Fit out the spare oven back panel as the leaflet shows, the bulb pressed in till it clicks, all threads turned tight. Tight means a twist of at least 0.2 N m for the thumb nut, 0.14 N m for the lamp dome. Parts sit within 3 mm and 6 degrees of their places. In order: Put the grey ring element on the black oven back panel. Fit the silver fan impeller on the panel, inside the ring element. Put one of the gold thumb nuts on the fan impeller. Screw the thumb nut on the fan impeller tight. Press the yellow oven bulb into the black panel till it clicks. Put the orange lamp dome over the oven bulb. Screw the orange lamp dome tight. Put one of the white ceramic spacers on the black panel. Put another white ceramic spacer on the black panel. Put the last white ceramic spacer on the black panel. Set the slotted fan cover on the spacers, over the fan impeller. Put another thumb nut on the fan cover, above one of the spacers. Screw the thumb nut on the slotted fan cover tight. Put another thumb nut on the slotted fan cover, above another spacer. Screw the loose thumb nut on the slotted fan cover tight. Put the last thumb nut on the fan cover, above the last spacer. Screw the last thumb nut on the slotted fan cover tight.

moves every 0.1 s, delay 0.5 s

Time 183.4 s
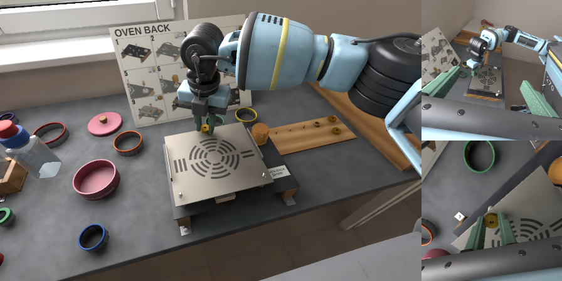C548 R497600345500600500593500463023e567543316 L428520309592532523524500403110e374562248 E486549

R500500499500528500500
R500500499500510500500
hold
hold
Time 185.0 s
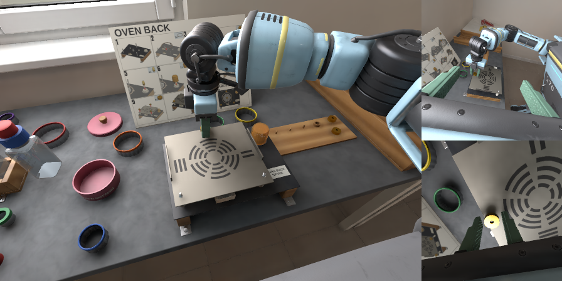C548 R497600345500600500514500401035e567542316 L428520309592532523524500403110e374562248 E486549

R500500500500446500500
R500500500500447500500
R500500500500447500500
R500500500500446501500
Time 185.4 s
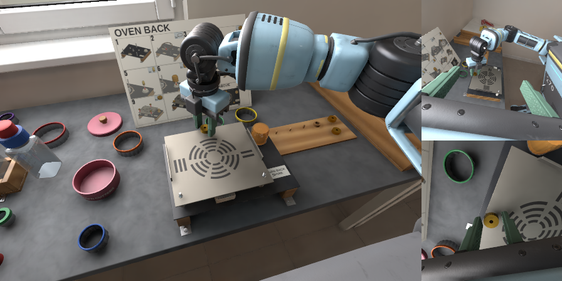C548 R497600345500600500581500441035e567543316 L428520309592532523524500403110e374562248 E486549

R500500500500446501500
R500500500500446500500
R500500500501446500500e500497500
R500500501501446500500
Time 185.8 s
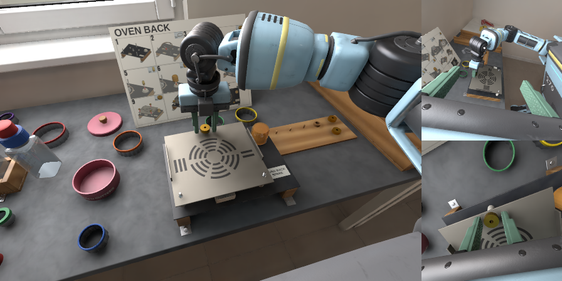C548 R497600345500600500598500519035e567543316 L428520309592532523524500403110e374562248 E486549

R500499501500447500500
R500500500500447500500
R500500500500446500500
R500500500500446500500
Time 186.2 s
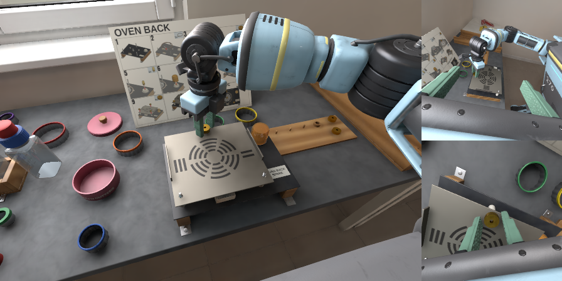C548 R497600345500600500554500584035e567544316 L428520309592532523524500403110e374562248 E486549

R500500500500447500500
R500500500500446500500
R500500500500446500500
R500500500500447500500e499497500
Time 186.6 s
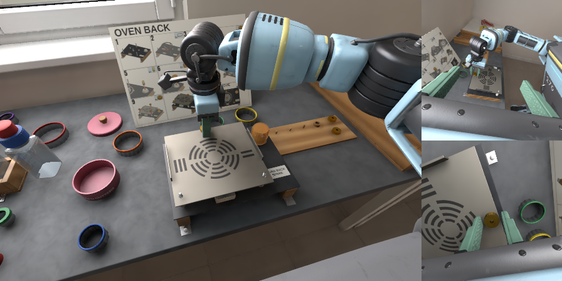C548 R497600345500600500476499597035e567544316 L428520309592532523524500403110e374562248 E486549

R500500500500447500500
R500500500500446500500
R500501500500446500500
R500500500500447500500
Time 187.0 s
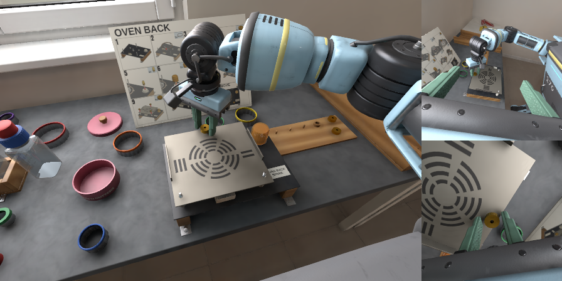C548 R497600345500600500413500549035e567544316 L428520309592532523524500403110e374562248 E486549

R500500500500450500500
R500500500500469500500
R500500500500489500500
hold
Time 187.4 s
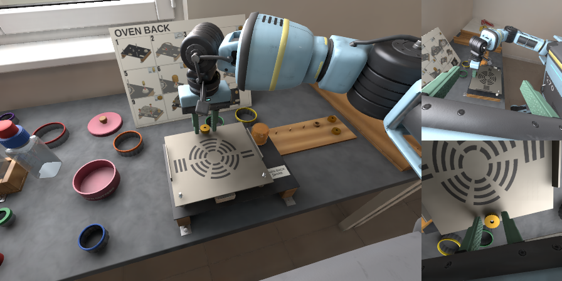C548 R497600345500600500405500470035e567544316 L428520309592532523524500403110e374562248 E486549

R500500500500500500465
hold
hold
hold
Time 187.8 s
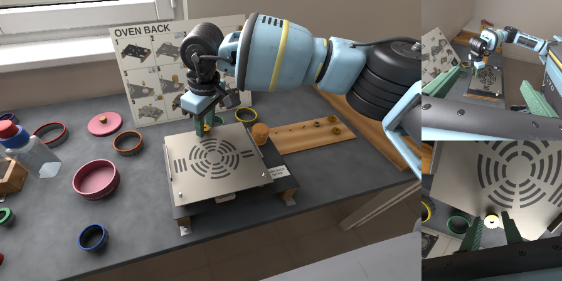C548 R497600345500600500444500417035e567545316 L428520309592532523524500403110e374562248 E486549

R500500500500504500500
R500500500500523500500
R500500500500543500500
R500500500500552500500e501497500
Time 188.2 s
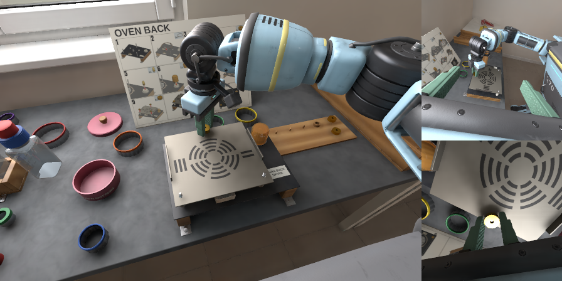C548 R497600345500600500446500416025e567545316 L428520309592532523524500403110e374562248 E486549

R500500500500554500500
R500500500500554500500
R500500500500554500500
R500500500500554500500
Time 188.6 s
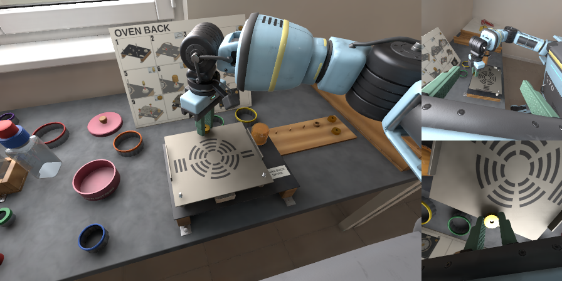C548 R497600345500600500434500425024e567545316 L428520309592532523524500403110e374562248 E486549

R500500500500553500500
R500500500500553500500
R500500500499554500500e499497500
R500500500499554500500
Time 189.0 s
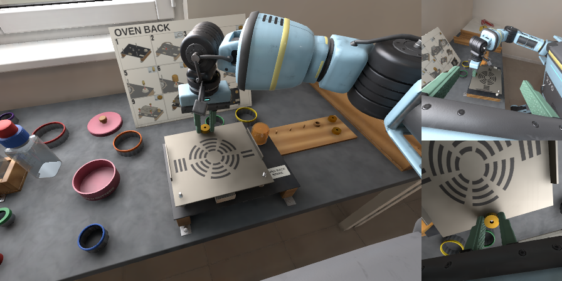C548 R497600345500600500400500495024e567544316 L428519309592532523524500403110e374562248 E486549

R500500500500554500500
R501500500500554500500
R501500500500554500500
R500500500499553500500
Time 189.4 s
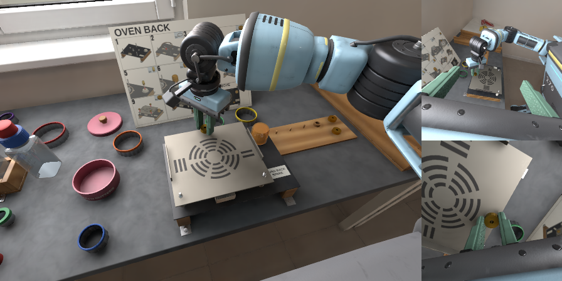C548 R496600345500600501428499569024e567544316 L428519309592532523524500403110e374562248 E486549

R500500500499553500500
R500500500499554500500e499496500
R500500500499554500500
R500500500499554500500
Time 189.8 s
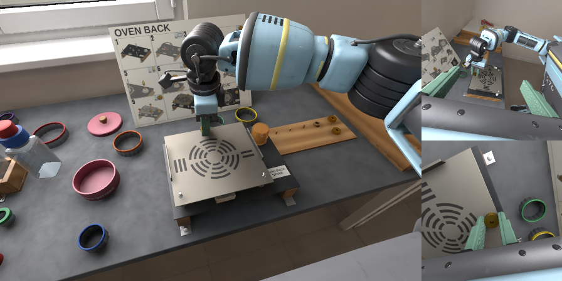C548 R496600345499600500501500600024e568544316 L428520309592532523524500403110e374562248 E486549

R500500500499553500500
R500500500500553500500
R500500500500554500500
R500500500499554500500
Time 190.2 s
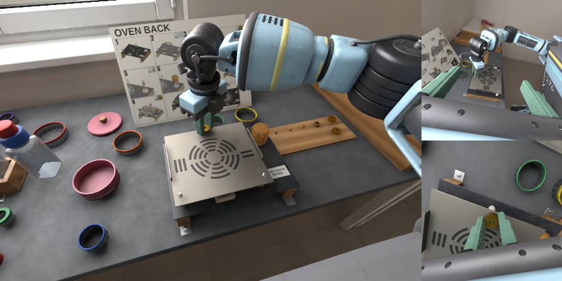C548 R496600345499600500573500568024e567543316 L428520309592532523524500403110e374562248 E486549

R500500500499554500500
R500500500500554500500e500496500
R500500500500553500500
R500500500500553500500
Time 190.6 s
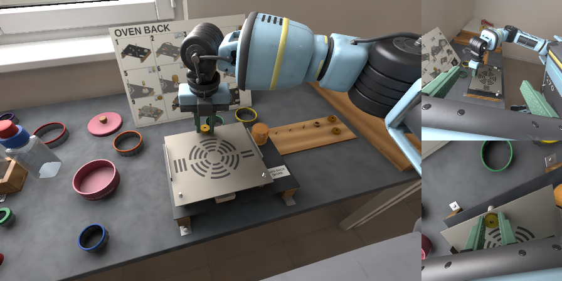C548 R496600345500600501600500494024e567543316 L428520309592532523524500403110e374562248 E486549

R500500500500550500500
R500500500500532500500
hold
hold
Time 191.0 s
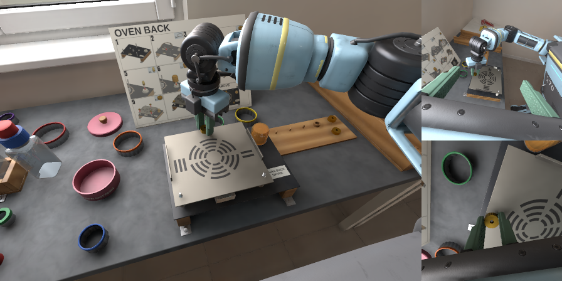C548 R496600345500600500571500429024e567543316 L428520309592532523524500403110e374562248 E486549

hold
R500500500500500500511
hold
hold
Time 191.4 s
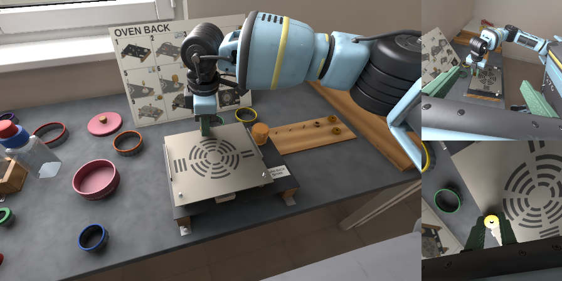C548 R496600345500600501502501400024e567542316 L428520309592532523524500403110e374562248 E486549

hold
R500500500500488500500
R500500500500466500500
R500500500500451500500
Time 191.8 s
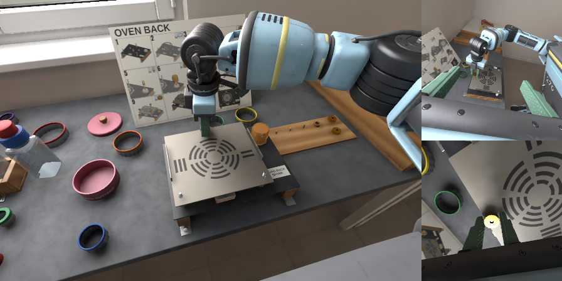C548 R496600345499600501500501400034e567542316 L428520309592532523524500403110e374562248 E486549

R500500500500447500500
R500500500500447500500
R500500500500446500500e499497500
R500500500501446500500
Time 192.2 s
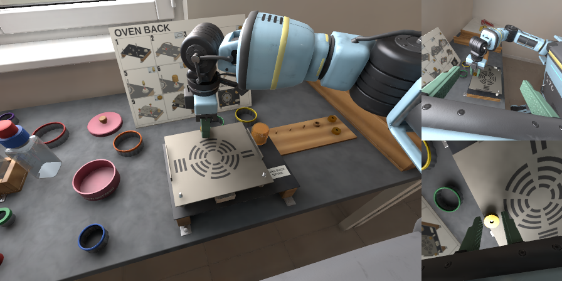C548 R496600345499600501507501400035e567542316 L428520309592532523524500403110e374562248 E486549

R500500500501447500500
R500501500500447500500
R500500500500446500500
R500500500500446500500
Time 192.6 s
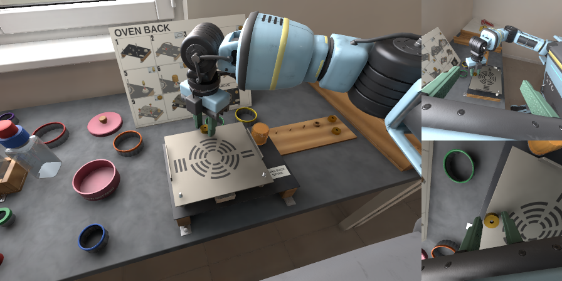C548 R497600345500600500581500441035e567543316 L428520309592532523524500403110e374562248 E486549

R500500500500446500500
R500500500500447500500
R500500500500447500500
R500500500500446501500
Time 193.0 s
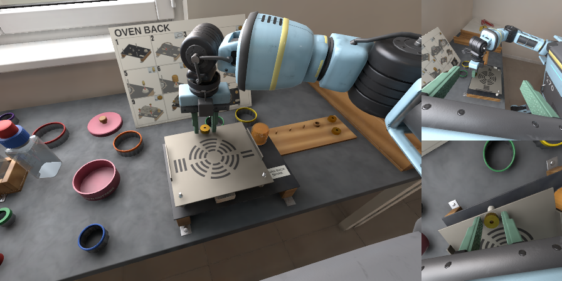C548 R496600345500600500598500518035e567543316 L428520309592532523524500403110e374562248 E486549

R500500500500446501500e501498500
R500500500501447500500
R500499500501447500500
R500500500500446500500
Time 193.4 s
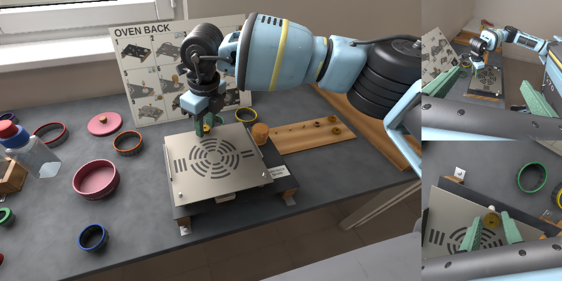C548 R497600345500600500554500584035e567544316 L428520309592532523524500403110e374562248 E486549

R500500500500446500500
R500500500500447500500
R500500500500447500500
R500500500500447500500
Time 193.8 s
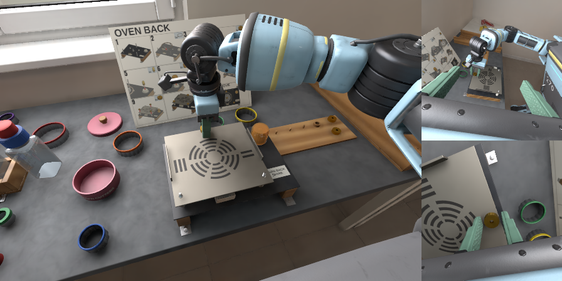C548 R496600345500600501476499597035e567544316 L428520309592532523524500403110e374562248 E486549

R500500500500446500500
R500500500500446500500e500497500
R500501500500446500500
R500500500501446500500
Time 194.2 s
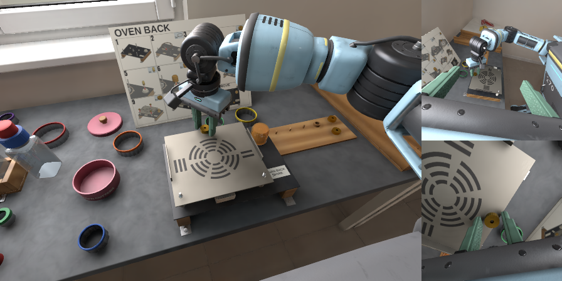C548 R497600345500600500413500549035e567544316 L428520309592532523524500403110e374562248 E486549

R500499500501447500500
R500500500500459500500
R500500500500480500500
hold
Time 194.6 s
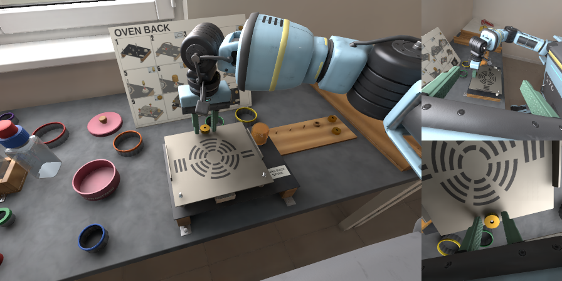C548 R497600345500600500405500470035e567544316 L428520309592532523524500403110e374562248 E486549

hold
R500500500500500500465
hold
hold
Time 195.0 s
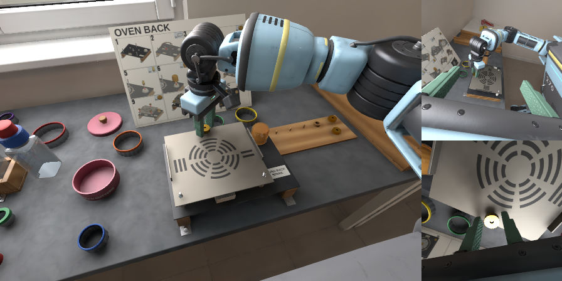C548 R497600345500600500444500417035e567544316 L428519309592532523524500403110e374562248 E486549

hold
R500500500500513500500
R500501500500534500500
R500501500499549500500
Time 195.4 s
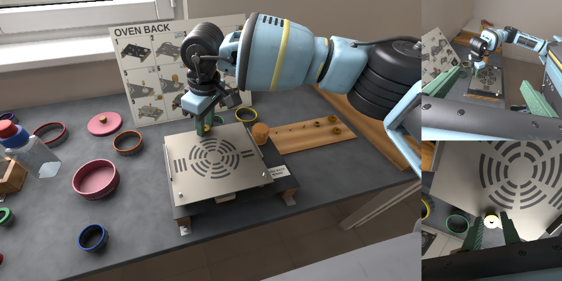C548 R497600345500600501445500416026e568544316 L428520309592532523524500403110e374562248 E486549

R500501500499553500500e499497500
R500501500500553500500
R500501500500553500500
R500501500499554500500
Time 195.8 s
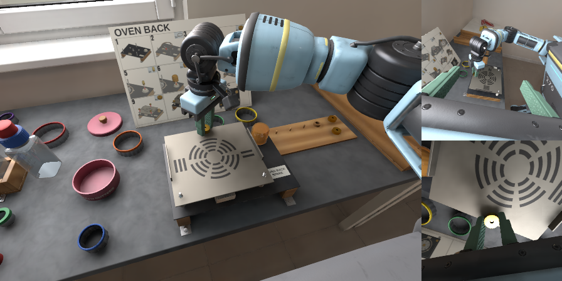C548 R497600345500600501433500426025e568544316 L428520309592532523524500403110e374562248 E486549

R500501500499554500500
R500501500500554500500
R500501500500554500500
R500501500500554500500
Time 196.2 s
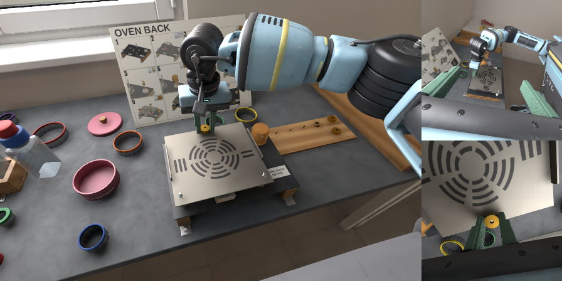C548 R496600345500600501400500495025e567544316 L428520309592532523524500403110e374562248 E486549

R500501500500554500500e500497500
R501501500500554500500
R501501500500553500500
R501501500500553500500
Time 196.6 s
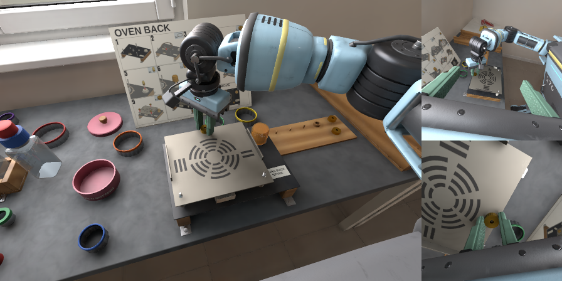C548 R496600345500600500428500570025e567544316 L428520309592532523524500403110e374562248 E486549

R500501500500554500500
R500501500500554500500
R501501500500554500500
R501501500500554500500e501497500
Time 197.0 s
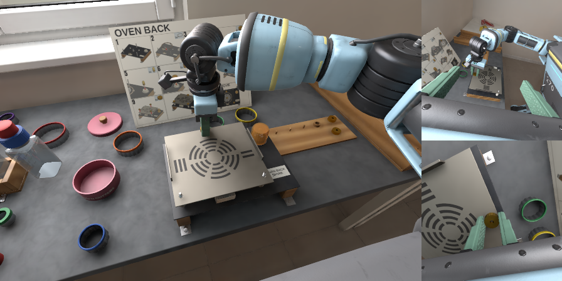C548 R496600345500600500502500600025e567544316 L428520309592532523524500403110e374562248 E486549

R500501500500554500500
R500501499500553500500
R500501499500553501500
R500501499500554501500
